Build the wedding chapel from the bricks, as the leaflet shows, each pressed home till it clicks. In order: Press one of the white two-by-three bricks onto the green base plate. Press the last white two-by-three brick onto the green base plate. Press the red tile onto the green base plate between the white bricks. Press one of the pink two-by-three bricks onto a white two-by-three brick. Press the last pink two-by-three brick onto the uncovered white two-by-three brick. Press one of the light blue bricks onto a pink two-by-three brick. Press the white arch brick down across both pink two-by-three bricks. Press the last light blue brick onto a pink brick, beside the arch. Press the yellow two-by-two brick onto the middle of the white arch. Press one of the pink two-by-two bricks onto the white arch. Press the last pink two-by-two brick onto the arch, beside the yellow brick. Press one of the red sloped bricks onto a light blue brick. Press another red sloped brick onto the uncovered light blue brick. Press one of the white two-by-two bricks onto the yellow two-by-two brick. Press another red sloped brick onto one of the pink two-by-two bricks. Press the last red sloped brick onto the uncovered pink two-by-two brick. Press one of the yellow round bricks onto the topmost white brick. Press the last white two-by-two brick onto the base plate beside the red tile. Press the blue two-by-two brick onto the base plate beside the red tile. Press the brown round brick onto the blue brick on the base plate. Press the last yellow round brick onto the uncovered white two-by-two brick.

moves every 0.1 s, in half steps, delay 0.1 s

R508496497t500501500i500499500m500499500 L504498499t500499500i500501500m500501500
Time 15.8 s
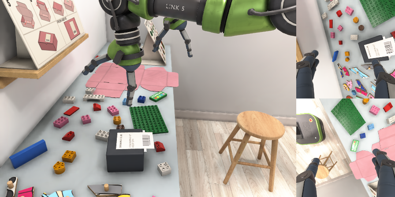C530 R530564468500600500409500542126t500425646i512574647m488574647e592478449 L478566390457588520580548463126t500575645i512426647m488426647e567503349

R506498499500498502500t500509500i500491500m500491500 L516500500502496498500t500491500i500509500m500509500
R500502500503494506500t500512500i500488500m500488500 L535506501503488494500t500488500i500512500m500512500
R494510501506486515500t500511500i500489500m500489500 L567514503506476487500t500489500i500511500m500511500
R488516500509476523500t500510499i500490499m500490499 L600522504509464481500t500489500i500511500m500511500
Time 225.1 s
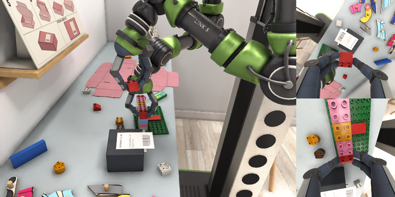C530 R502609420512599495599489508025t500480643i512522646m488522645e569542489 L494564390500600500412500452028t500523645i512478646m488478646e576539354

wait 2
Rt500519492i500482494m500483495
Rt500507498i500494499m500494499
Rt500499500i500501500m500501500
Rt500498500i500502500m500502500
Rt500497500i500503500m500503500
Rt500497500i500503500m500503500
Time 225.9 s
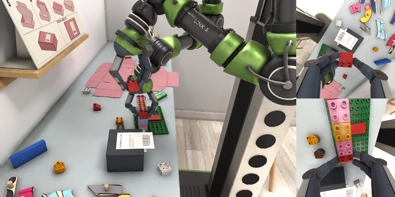C530 R502609420512599495599489508030t500477643i512524646m488524646e569542490 L493564390500600500412500452028t500523645i512478646m488478646e576539354

hold
Rm500501500
R502496500t500497501i500503500m500502500 L503498503500502500500
R502478500503500507500t500496501i500503500m500503501 L514498509500508500500
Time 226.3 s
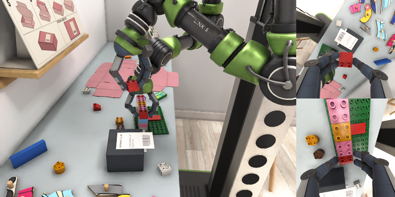C530 R502609420512599495599489508035t500475644i512527647m488527646e569542490 L493564390500600500412500452028t500523645i512478646m488478646e576539354

R506458499504498511500t500495502i500503500 L525496518500516500500
R525438491506482518500 L533494524500522500500
R547432482508464520500 L535494525500524500500
R576448462504444517500t500499500m500501500 L529494519
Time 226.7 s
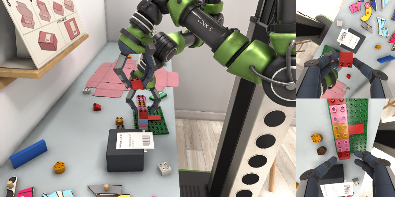C530 R505602419504600498599496515042t500470646i512529647m488529647e570542493 L498563393500600500408500461028t500523645i512478646m488478646e577538350

R597474442502432511500 L518498510500510500500
R604498415501436504500 L507498506
R599514389500446500500
R591522371500462498500
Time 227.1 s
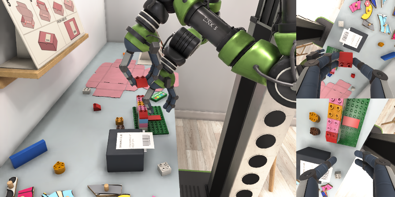C530 R520599408499600500588501548043t500469645i512530647m488530647e567541496 L500563395500600500406500465028t500523645i512478646m488478646e578537348

R584526359498472498500
R570528354498482498500
R550528355498492498500
R498526374498510498500
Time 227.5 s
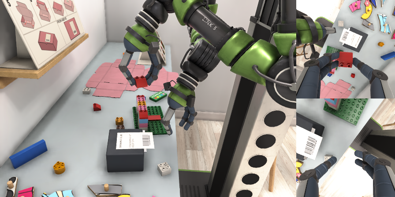C530 R532603385499600500581500559043t500469645i512530647m488530647e560543480 L499563394500600500406500465028t500523645i512478646m488478646e577537349

R449522400498528500500
R423516431498536500500
R425512458498532500500
R450514478500520500500
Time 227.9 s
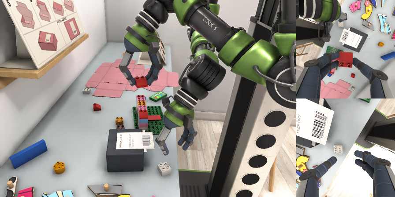C530 R523607371500600500589500545043t500469645i512530647m488530647e557542463 L499563394500600500406500465028t500523645i512478646m488478646e577537349

R473518492
R492518498500504502500
R500516502
R502512502
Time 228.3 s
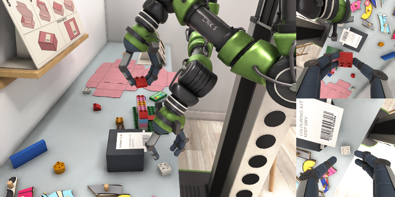C530 R519610370500600500591500541043t500469645i512530647m488530647e556541460 L499563394500600500406500465028t500523645i512478646m488478646e577537349

hold
hold
hold
hold
hold
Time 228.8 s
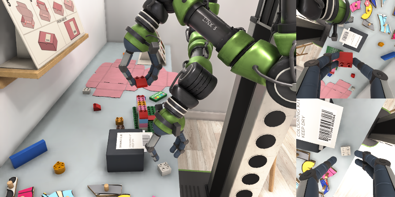C530 R519611370500600500591500541043t500469645i512530647m488530647e556541460 L499563394500600500406500465028t500523645i512478646m488478646e577537349

hold
L501500504
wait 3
R502518502
R502536502
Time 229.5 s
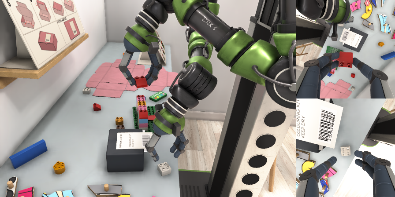C530 R519611370500600500591500541043t500469645i512530647m488530647e556541460 L499563395500600500406500465028t500523645i512478646m488478646e577537349

R502552502500502500500
R500556500
R502554502
R502548502
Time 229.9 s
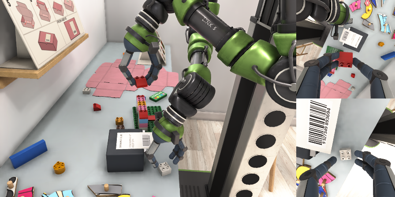C530 R519620370500600500591500540043t500469645i512530647m488530647e555540458 L499563395500600500406500465028t500523645i512478646m488478646e577537349

R502532502
hold
hold
Rt500504500i500496500m500496500
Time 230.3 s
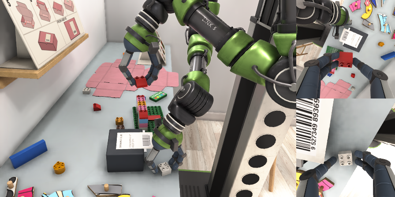C530 R519624370500600500591500540043t500469645i512530647m488530647e555540457 L499563395500600500406500465028t500523645i512478646m488478646e577537349

Rt500505500i500495500m500495500
Ri500495500
Rt500505500i500495500m500495500
Rt500502500i500498500m500498500
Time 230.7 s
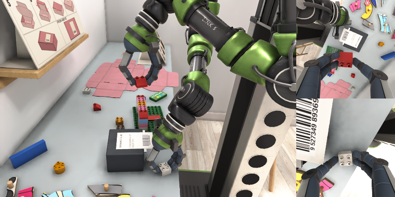C530 R520624370500600500591500540032t500475645i512524647m488524646e555540457 L499563395500600500406500465028t500523645i512478646m488478646e577537349

Rt500510497i500492498m500492498
Rt500502500i500498500m500499500
Rt500506499i500495499m500495499 Lt500495498i500503500
Rt500510497i500492498m500492498
Rt500511496i500491497
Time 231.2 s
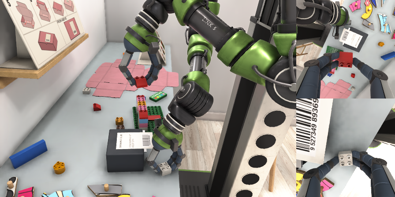C530 R520624370500600500591500540028t500477645i512522646m488523646e555540457 L499563395500600500406500465028t500523645i512477646m488478646e577537349

Rt500510497i500491498m500492498
Rt500508498i500492498 Lt500495499i500504499
Rt500507498i500493498m500493498 Lt500494499i500505499m500505499
Rt500506498
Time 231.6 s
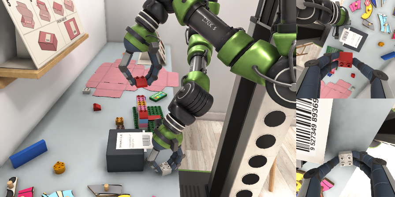C530 R520624370500600500591500540027t500478645i512522646m488522646e555540457 L499563395500600500406500465028t500522645i512477647m488478646e577537349

Ri500494499m500494499
Rt500506499m500495499 Lt500495499i500504499
Lt500496499i500503499m500503499
R500488500t500506499 Lt500497499i500502499
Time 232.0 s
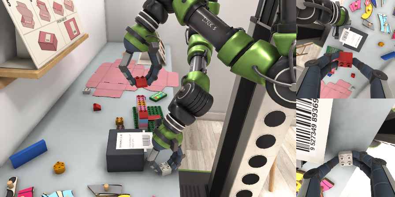C530 R520624370500600500591500540028t500478645i512522647m488522646e555540457 L499563395500600500406500465028t500522645i512477647m488478646e577537349

R500470500t500505499i500495499 Lt500498499
R511444507500498500500t500504499i500496499m500496499
R529422517500496500500t500503499i500497499m500497499 Lt500497499
R558420534500494500500m500498499 Lt500494498i500504499m500504499
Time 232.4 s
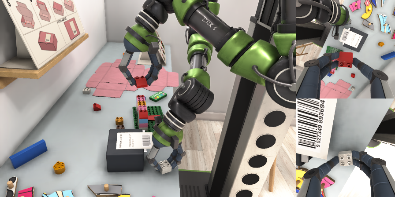C530 R520619370500600500591500541028t500477645i512522647m488522646e556541460 L499563395500600500406500465029t500523645i512477646m488478646e577537349

R589438557500492500500t500502499i500498499 Lt500493498i500505499m500505499
R587454588t500503499 Lt500493498m500506499
R550460614500502500500t500504499i500497499m500497500 Lt500493498i500506499
R499460631500512498500t500506498i500495498m500495499
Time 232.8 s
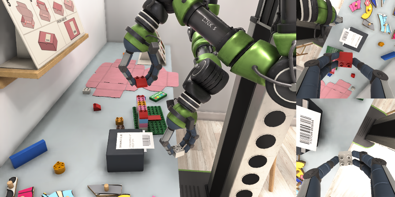C530 R532608380499600500590501544029t500477645i512522647m488523646e560543475 L499563395500600500406500465028t500522645i512477646m488478646e577537349

R453460635500520498500t500508498i500494498m500494499
R428460635500524498500t500507498
R416458633502526500500 Lt500495499i500504499m500505499
R412458632502526500500 Lm500504499
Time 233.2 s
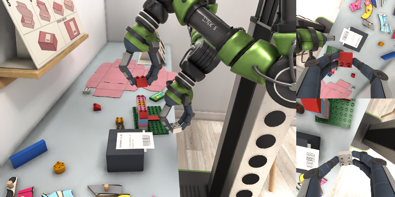C530 R525602401500600499594500535027t500477645i512522646m488522646e564542493 L499563395500600500406500465027t500522645i512478647m488478646e577537349

R410458631502526502500t500506499i500495499 Lt500496499
R413460630502526502500 Li500503499
R416462624502524502500 Lt500496499
R426468608502522500500t500513496i500490497m500490497 Lm500503499
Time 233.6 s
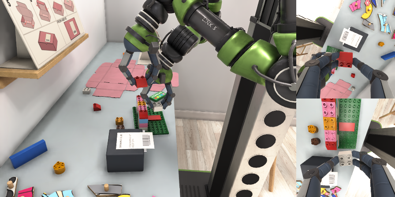C530 R511595422500600499598500521028t500477645i512522646m488522647e574540500 L499563395500600500406500465028t500523645i512478647m488478646e577537349

R441474587502518500500t500522491i500482494m500483494
R460486559t500526488i500478492m500479492
R478502532502506502500 Lm500504499
R491512514m500478492 Li500504499
